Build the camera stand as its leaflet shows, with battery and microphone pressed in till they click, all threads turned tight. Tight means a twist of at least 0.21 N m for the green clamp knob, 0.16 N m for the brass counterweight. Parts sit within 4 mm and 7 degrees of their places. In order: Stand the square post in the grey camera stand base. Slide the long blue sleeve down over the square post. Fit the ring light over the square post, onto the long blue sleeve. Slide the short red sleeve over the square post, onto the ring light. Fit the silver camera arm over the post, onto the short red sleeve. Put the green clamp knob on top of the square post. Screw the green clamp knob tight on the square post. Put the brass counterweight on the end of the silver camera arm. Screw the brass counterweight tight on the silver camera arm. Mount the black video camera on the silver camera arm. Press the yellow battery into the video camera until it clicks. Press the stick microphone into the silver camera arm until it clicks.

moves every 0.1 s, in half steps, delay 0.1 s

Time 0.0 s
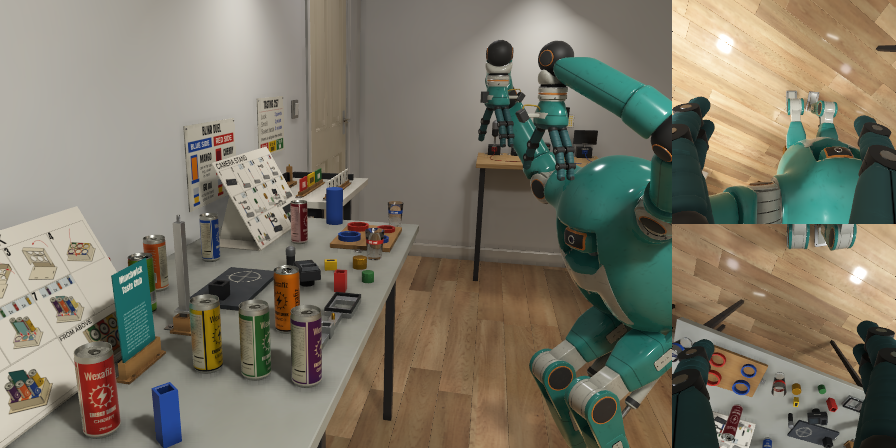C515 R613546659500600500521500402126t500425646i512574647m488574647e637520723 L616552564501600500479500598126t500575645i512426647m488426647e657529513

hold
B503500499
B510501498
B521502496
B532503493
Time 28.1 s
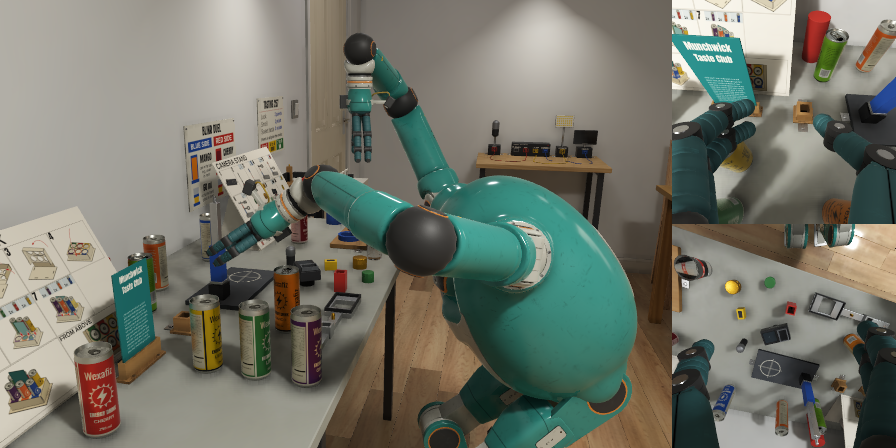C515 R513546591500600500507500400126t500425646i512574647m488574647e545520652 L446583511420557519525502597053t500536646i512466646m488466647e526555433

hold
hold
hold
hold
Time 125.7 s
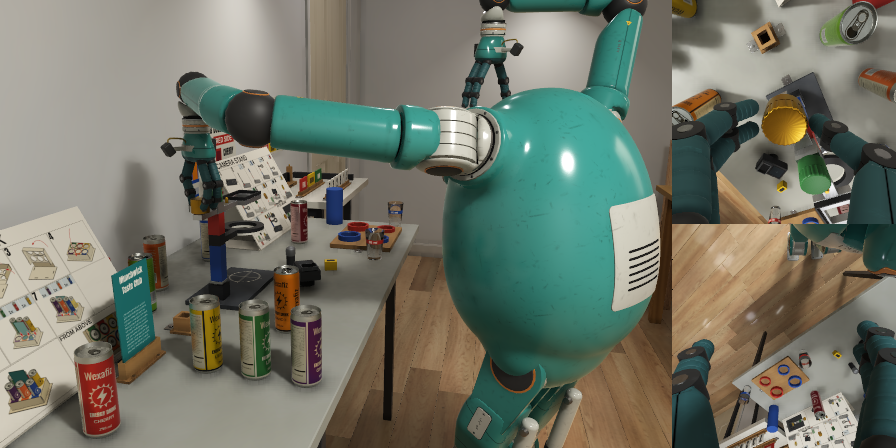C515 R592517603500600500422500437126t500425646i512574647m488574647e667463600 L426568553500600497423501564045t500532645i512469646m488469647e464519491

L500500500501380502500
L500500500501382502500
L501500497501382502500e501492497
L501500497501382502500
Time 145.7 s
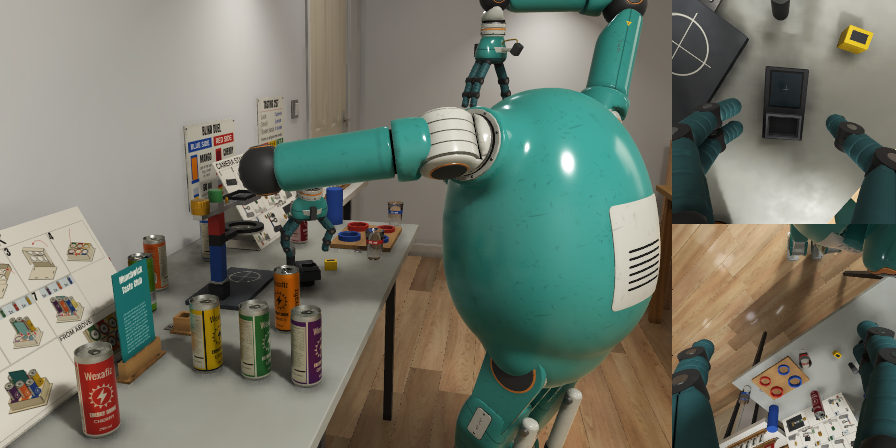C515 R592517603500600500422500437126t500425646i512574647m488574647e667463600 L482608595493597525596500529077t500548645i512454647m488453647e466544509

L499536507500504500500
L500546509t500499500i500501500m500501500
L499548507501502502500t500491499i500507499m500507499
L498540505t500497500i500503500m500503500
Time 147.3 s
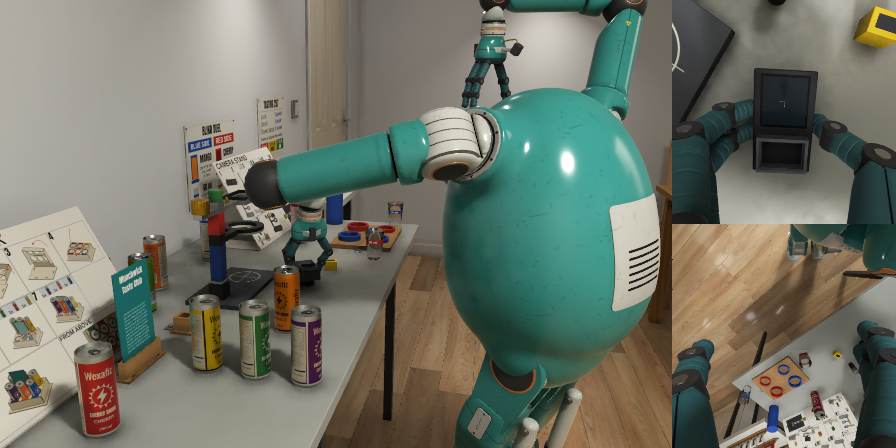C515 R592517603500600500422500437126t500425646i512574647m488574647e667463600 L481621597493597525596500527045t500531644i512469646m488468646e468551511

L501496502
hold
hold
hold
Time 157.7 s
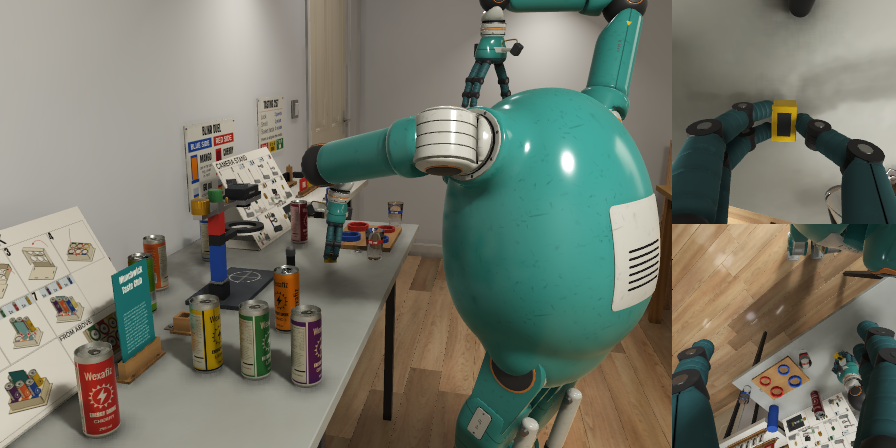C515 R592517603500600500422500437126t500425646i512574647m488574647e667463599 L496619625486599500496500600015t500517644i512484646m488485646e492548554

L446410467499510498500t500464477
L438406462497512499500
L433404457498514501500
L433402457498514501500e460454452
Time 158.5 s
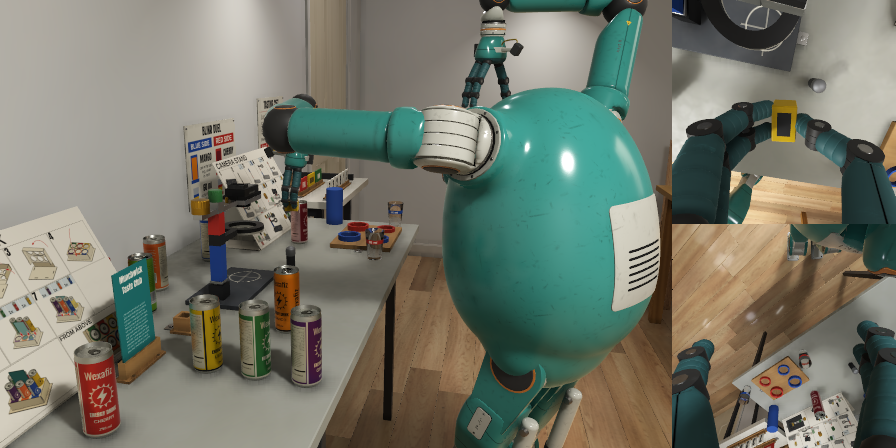C515 R592517603500600500422500437126t500425646i512574647m488574647e667463600 L470578609486599501515501599015t500516644i512484646m488485646e474527535

L434402459500512500500
L434406459500514500500
L436420463498512501500
L444440468498510501500
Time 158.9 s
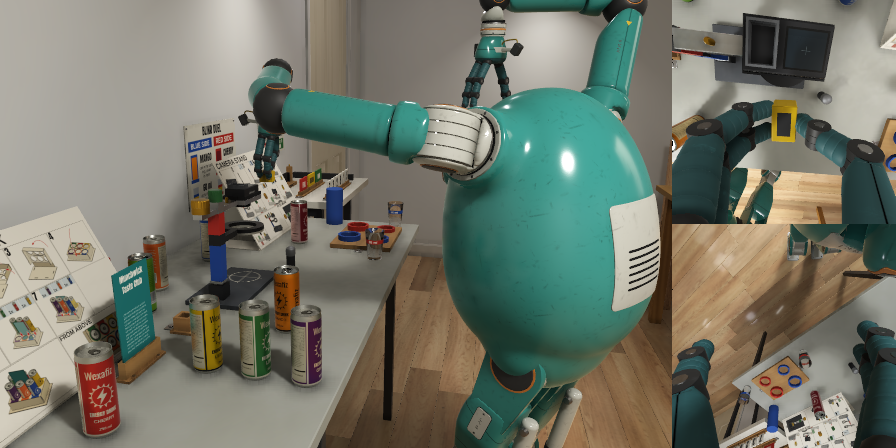C515 R592517603500600500422500437126t500425646i512574647m488574647e667463600 L456558600486599502524501597015t500516644i512484646m488485646e471517527

L464482478498508501500
L484518489
L495524498
hold
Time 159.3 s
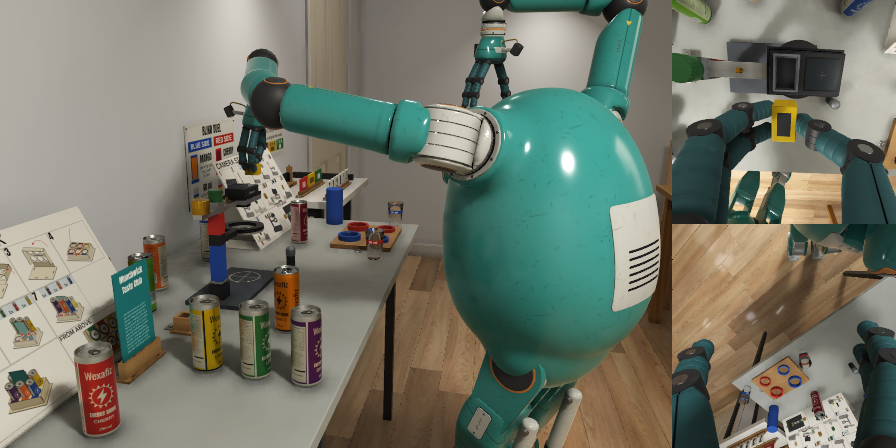C515 R592517603500600500422500437126t500425646i512574647m488574647e667463600 L449555596486599501529503596015t500516644i512484646m488485646e470514524

hold
hold
L483506505498500501500
L464512512496500502500
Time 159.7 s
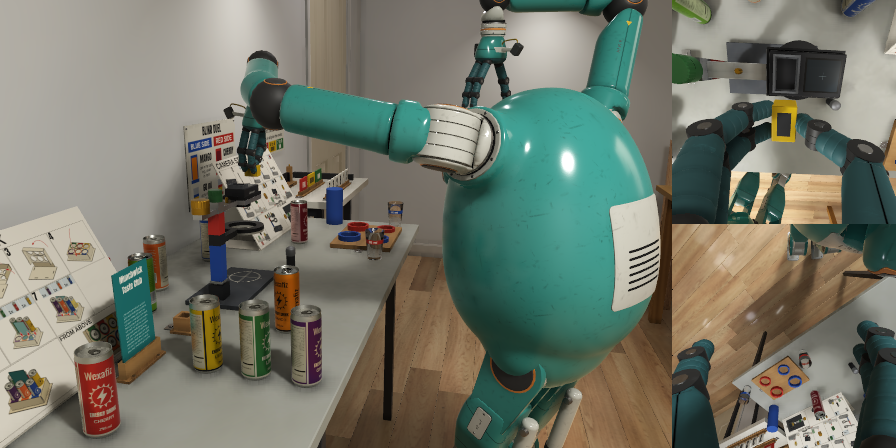C515 R592517603500600500422500437126t500425646i512574647m488574647e667463599 L449556596486599501529503596015t500516644i512484646m488485646e470515524

L456516515496502502500
L459516516496502502500
L474518509
L491518504
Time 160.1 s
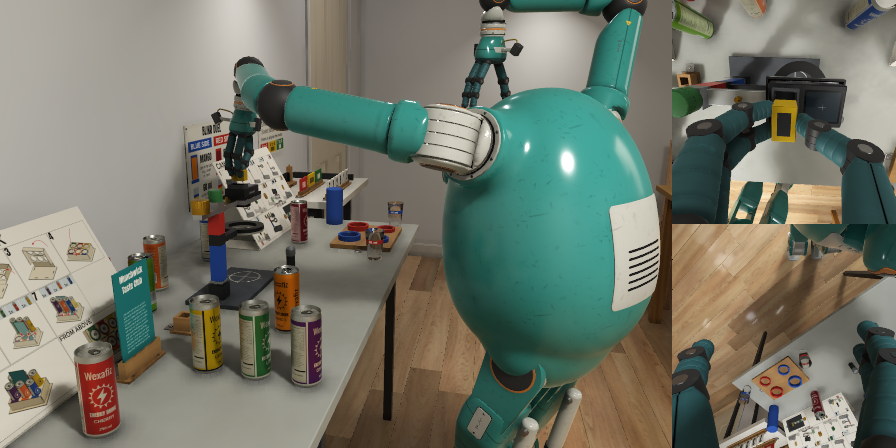C515 R592517603500600500422500437126t500425646i512574647m488574647e667463600 L440559599486599498529506595015t500516644i512484646m488485646e473516530

L498516501
L499514498
hold
hold
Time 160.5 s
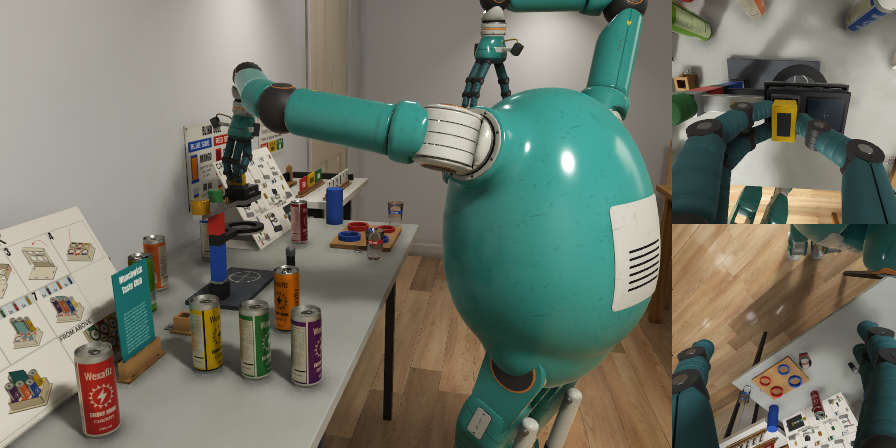C515 R592517603500600500422500437126t500425646i512574647m488574647e667463599 L440562599485599499530505595015t500516644i512484646m488485646e473517531

L500506500
hold
Lt500465478i500530483
L499512498
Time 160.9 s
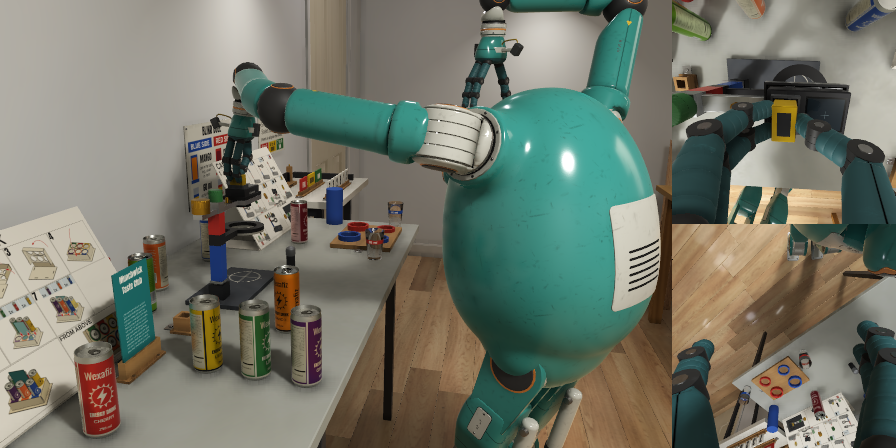C515 R592517603500600500422500437126t500425646i512574647m488574647e667463600 L440562599485599499529505595015t500516644i512484646m488485646e473517531

L499518498
L499520498
L498526496
L497528497497500499500
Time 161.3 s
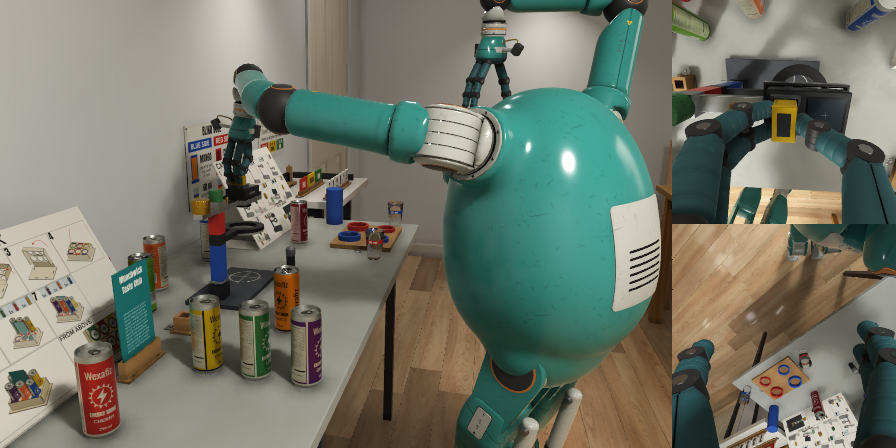C515 R592517603500600500422500437126t500425646i512574647m488574647e667463599 L440563600485599499530505595015t500516644i512484646m488485646e473518530

L497532497t500464477i500529485
L496534495
L496532495
L496534495
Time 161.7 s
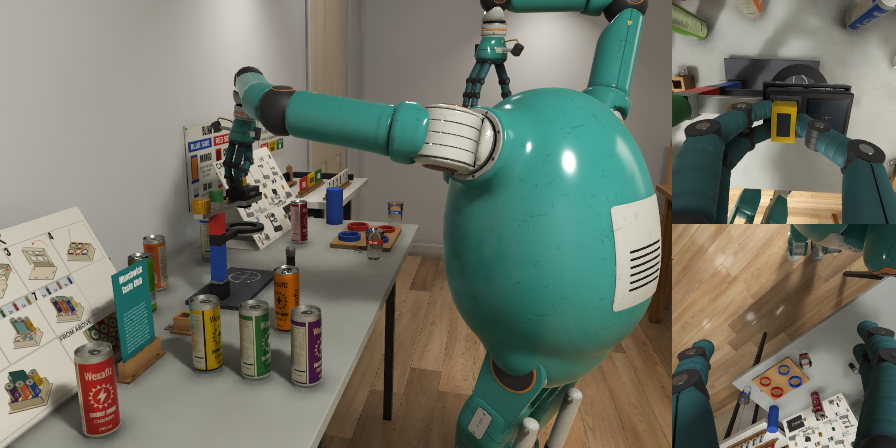C515 R592517603500600500422500437126t500425646i512574647m488574647e667463600 L440564600485599499530505595015t500516644i512484646m488484646e473518531

L496536495
hold
hold
L495508498
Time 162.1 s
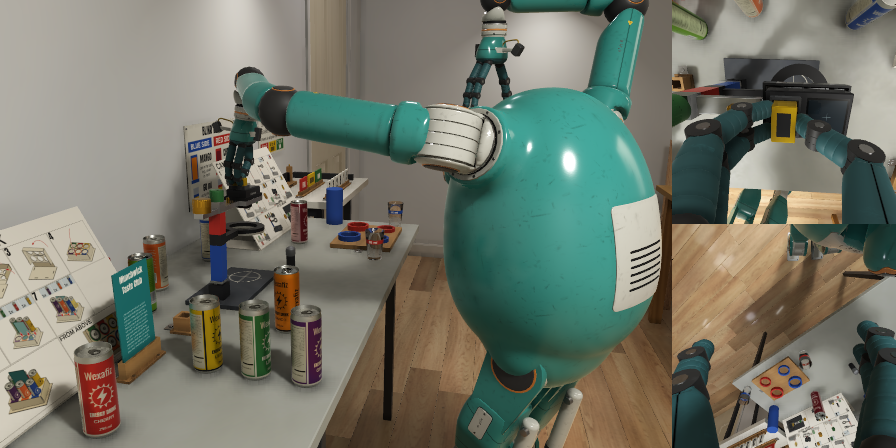C515 R592517603500600500422500437126t500425646i512574647m488574647e666463600 L440565600485599499530505595015t500516644i512484646m488484646e473519531

L493510494
L496506495
L498500494
L497498497
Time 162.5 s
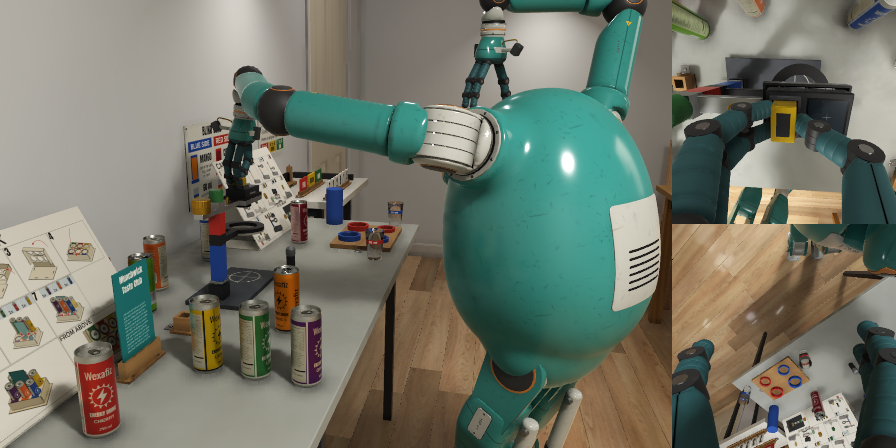C515 R592517603500600500422500437126t500425646i512574647m488574647e667463600 L440564599485599498530506595015t500516644i512484646m488484646e473518531

L497496499
hold
hold
hold
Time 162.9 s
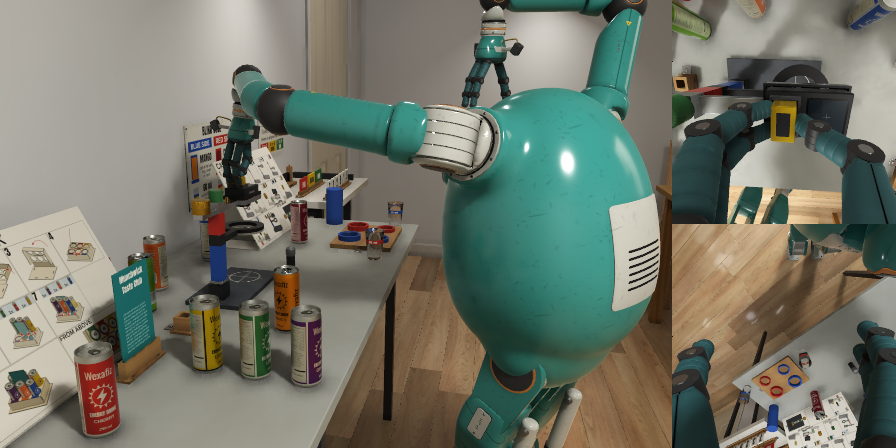C515 R592517603500600501422500437126t500425646i512574647m488574647e667463600 L439563599485599498529506595015t500516644i512484646m488484646e473518531

hold
L500504500t500467481i500528487m500530486
L500506500t500484493i500513495m500514495
Lt500501500i500500501m500500501
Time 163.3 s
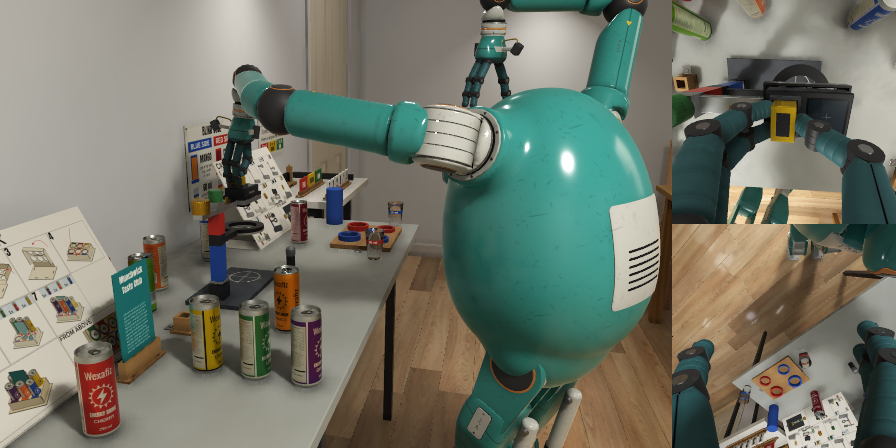C515 R592517603500600501422500437126t500425646i512574647m488574647e667463599 L439563599485599498529506595015t500516644i512483646m488484647e473518531

Lt500502500i500499500m500499500
Lt500503500i500498500m500497500
Lt500503500i500497499m500496499
Lt500508500i500492499m500490499
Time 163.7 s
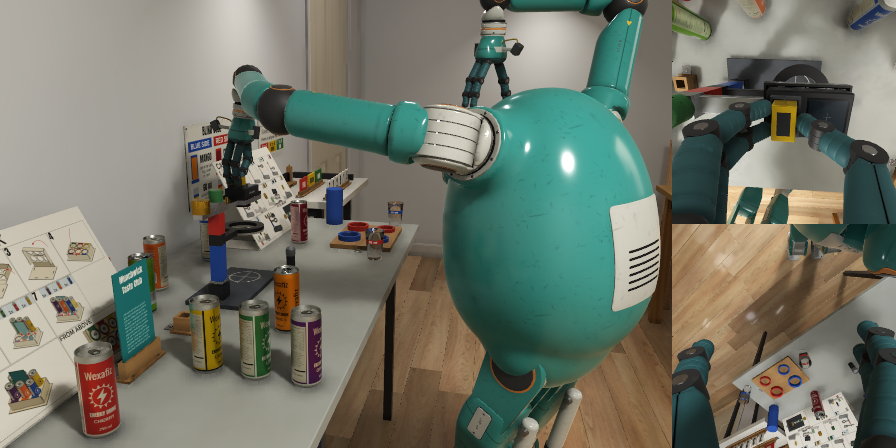C515 R592517603500600501422500437126t500425646i512574647m488574647e667463599 L439563599485599498529506595021t500519644i512481647m488481647e473518531

Lt500508501i500493500m500492500
hold
L500504500m500498500
hold
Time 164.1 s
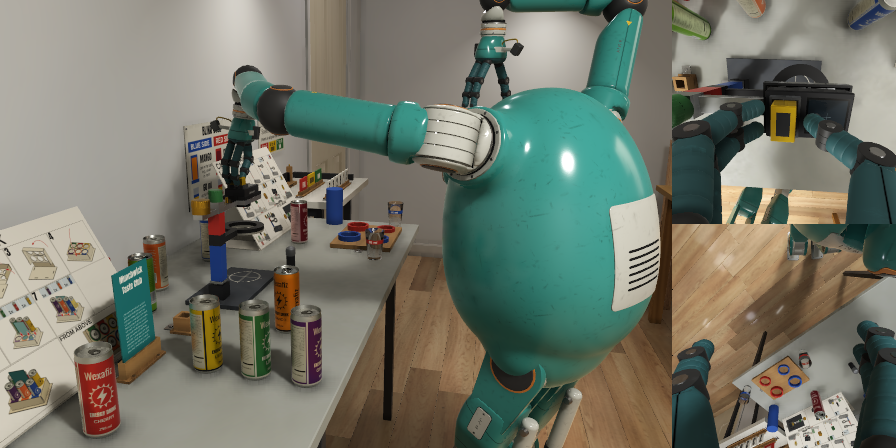C515 R592517603500600501422500437126t500425646i512574647m488574647e667463599 L440564599485599498530506595036t500527645i512474646m488474647e473518531

L500502500
Li500499500
hold
L500488500
L502466499
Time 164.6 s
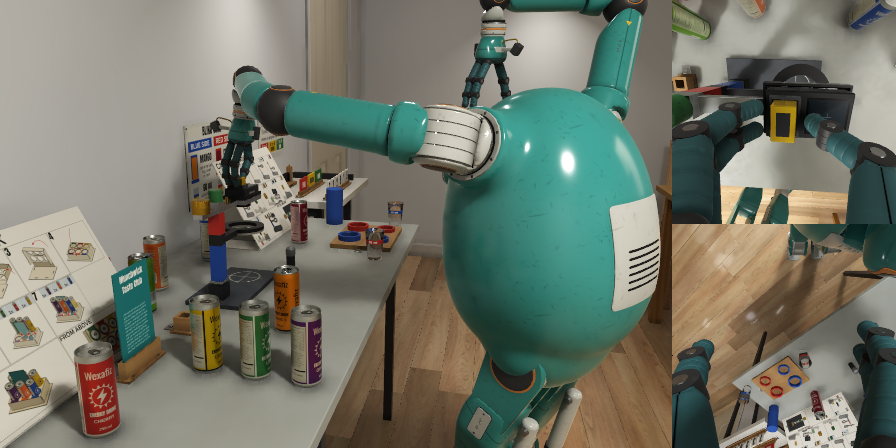C515 R592517603500600501422500437126t500425646i512574647m488574647e667463599 L440564599485599498529506595037t500528645i512473646m488473647e473518531

L507444501
L512432502500502500500
L532454503500510500500t500506500i500495500m500495500
L563500505501520502500
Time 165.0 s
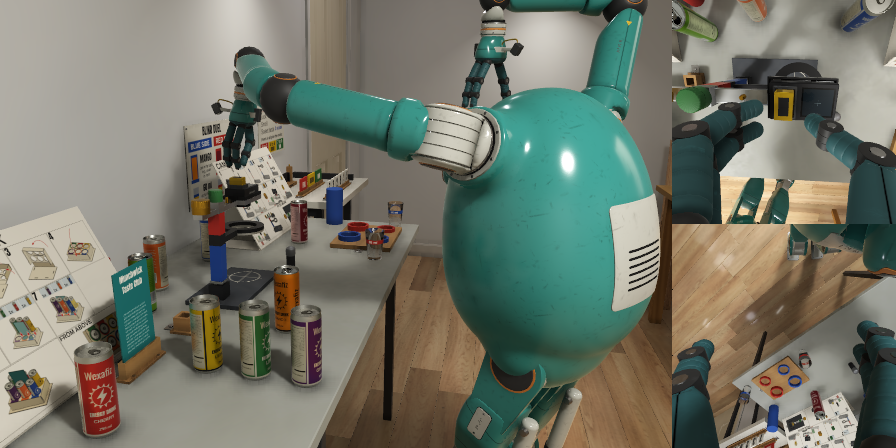C515 R592517603500600501422500437126t500425646i512574647m488574647e667463599 L441551600485599499531506595037t500528645i512473646m488473647e474513532

L586542506503530501500
L596558506503534501500
L601564506503536501500
L602566508504536500500
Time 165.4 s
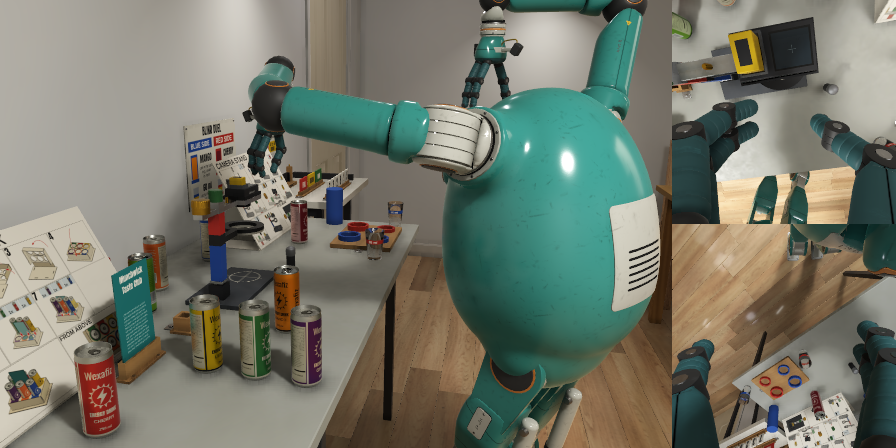C515 R591517603500600500422500437126t500425646i512574647m488574647e667463600 L460560601483599504551505586048t500533645i512469646m488468647e471516526

L590572515504540500500
L573584527504546500500
L544594540506552499500
L507598551506554499500
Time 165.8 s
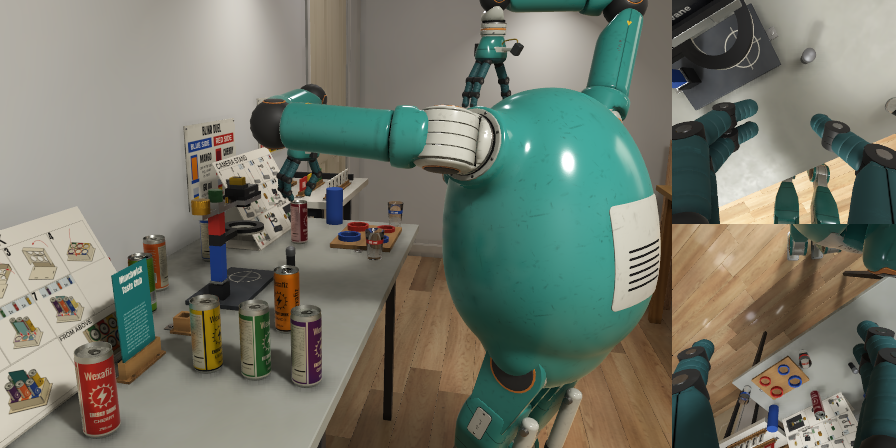C515 R592517603500600500422500437126t500425646i512574647m488574647e667463599 L478576606485598513575503566048t500533645i512468646m488468647e470524525

L477596558507552501500
L462592562507550501500
L460588554506542499500
L468582542504530500500
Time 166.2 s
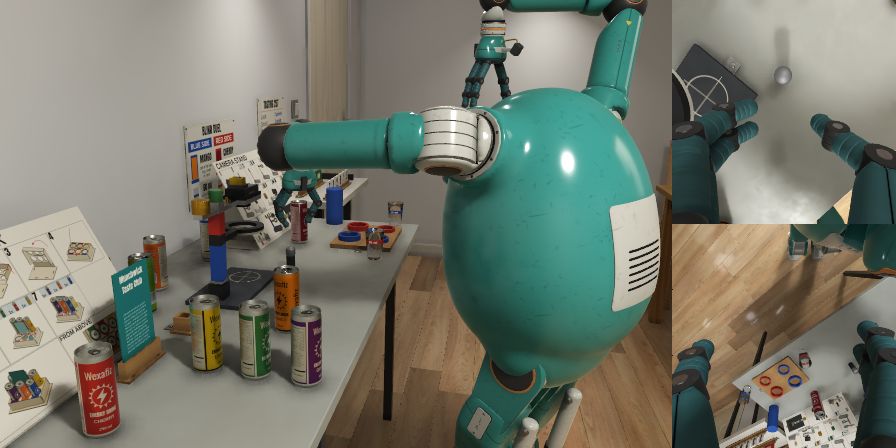C515 R592517603500600501422500437126t500425646i512574647m488574647e667463599 L473597618492597521594501533048t500533645i512468646m488468647e472535530

L480570528504518500500
L489552516503508501500
L494532507
hold
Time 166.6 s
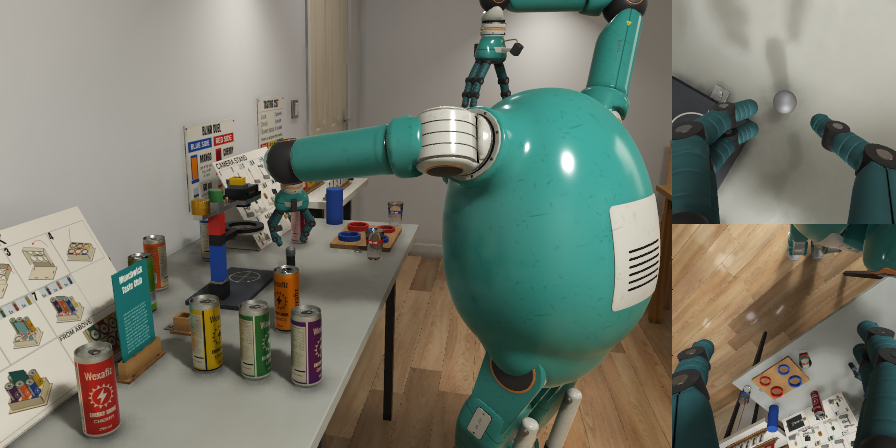C515 R592517603500600501422500437126t500425646i512574647m488574647e667463599 L470610623495597524598500522048t500533645i512468646m488468647e476544535

hold
L500500500
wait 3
L500498500
hold
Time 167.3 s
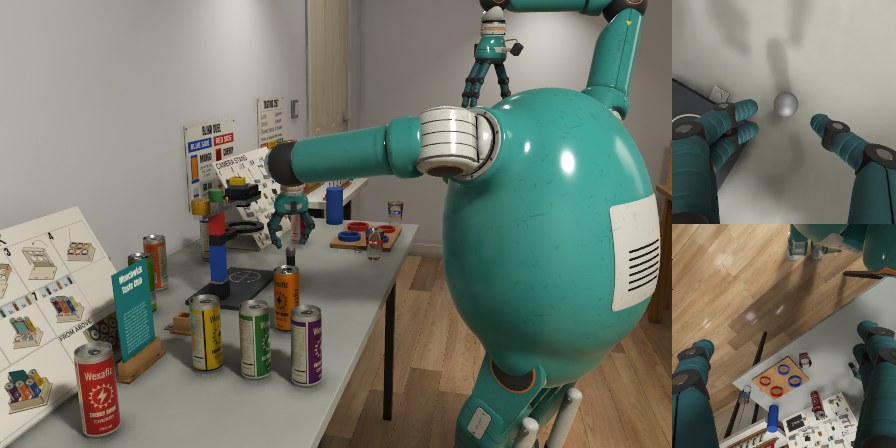C515 R592517603500600500422500437126t500425646i512574647m488574647e667463599 L470611624495597524598500522048t500533645i512468646m488468647e476544536

hold
hold
L502516506t500497500i500504500m500504500
L503534512502500499500t500496500i500505500m500505500
L504546514m500505500
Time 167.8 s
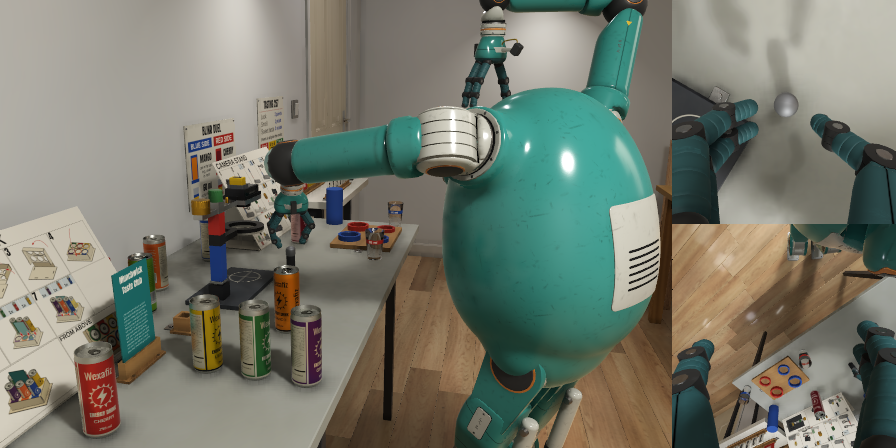C515 R592517603500600500422500437126t500425646i512574647m488574647e667463599 L470612624494597524598500522047t500533645i512469646m488469647e477545536

L500542511503500501500t500496500i500505500m500505500
L500538509t500496500i500505500m500505500
L498530505t500496500m500505500
L500516504t500496500i500505500m500505500
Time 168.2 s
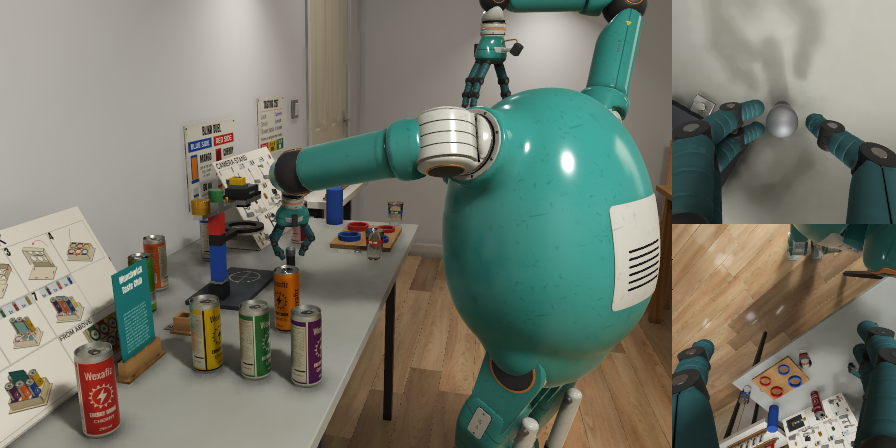C515 R592517603500600500422500437126t500425646i512574647m488574647e667463600 L470621626495597525598500522036t500528645i512475646m488475647e480550539

Lt500496500i500505500m500505500
Lt500496500m500505500
Lt500496500i500505500m500505500
Lt500496500i500505500m500505500
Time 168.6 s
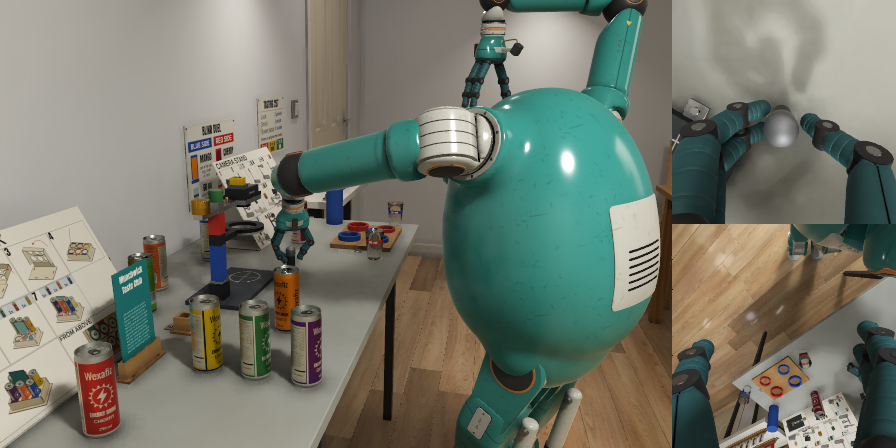C515 R592517603500600500422500437126t500425646i512574647m488574647e667463599 L470623627494597526598500522026t500523645i512480646m488481647e481551539

Lt500496500m500505500
Lt500496500i500505500m500505500
Lt500501500i500505500m500500499
Li500502500m500500499
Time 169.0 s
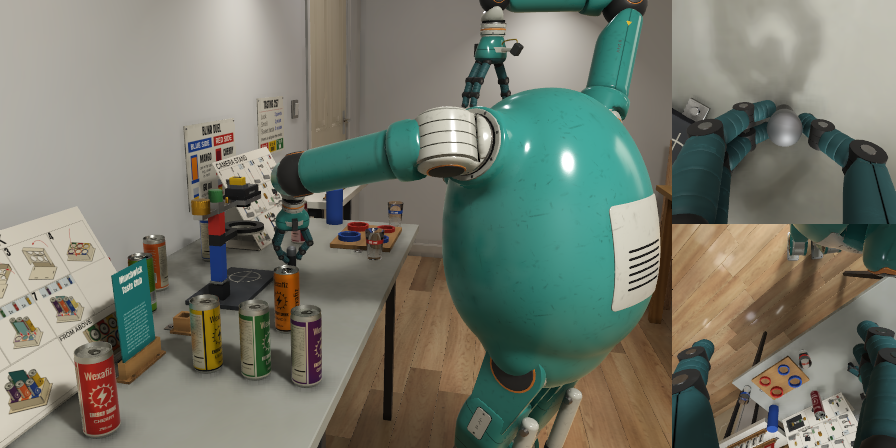C515 R592517603500600500422500437126t500425646i512574647m488574647e667463599 L470623627494597526598500522018t500520645i512485647m488485647e481551539

L499502498t500485494i500510496m500513495
Lt500472487i500518491m500522491
Lt500474488i500517492m500520492
Lt500473487i500519491m500522490
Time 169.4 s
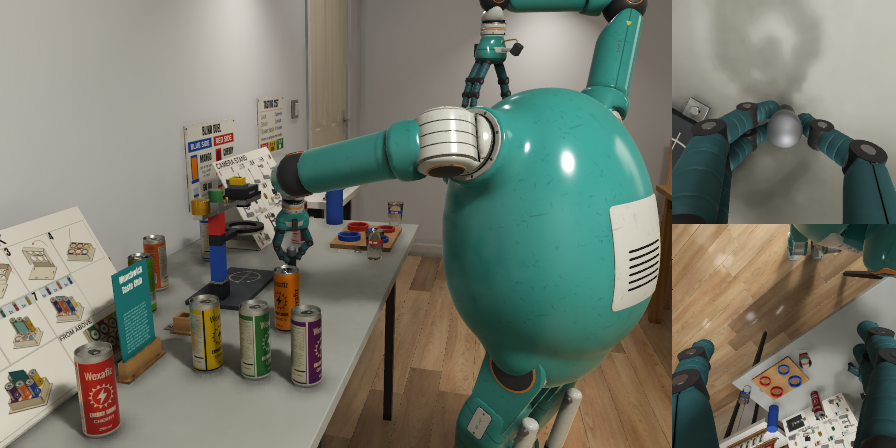C515 R592517603500600500422500437126t500425646i512574647m488574647e667463600 L470623627494597526598500522014t500518644i512488646m488486646e480551539

Lm500523490
hold
L500496500m500523489
L499474498
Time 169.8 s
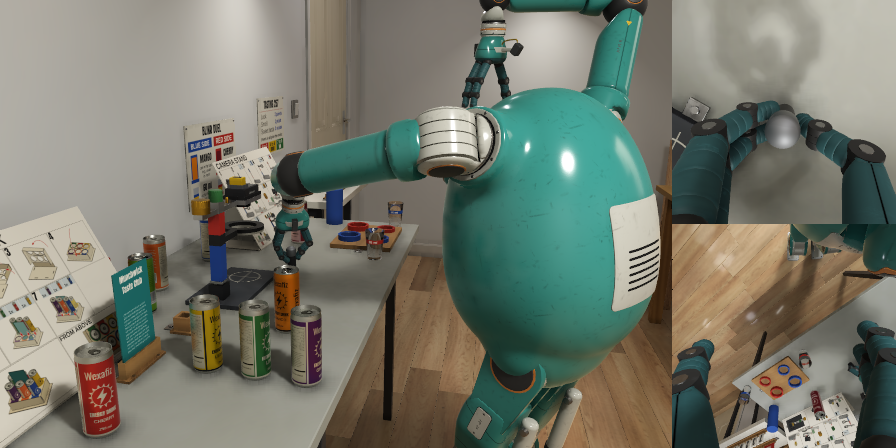C515 R592517603500600500422500437126t500425646i512574647m488574647e667463599 L470623627494597525598500522013t500517644i512488646m488486646e480551539

L501448493
L511430471
L524424446
L530422424t500473486i500521490m500525488
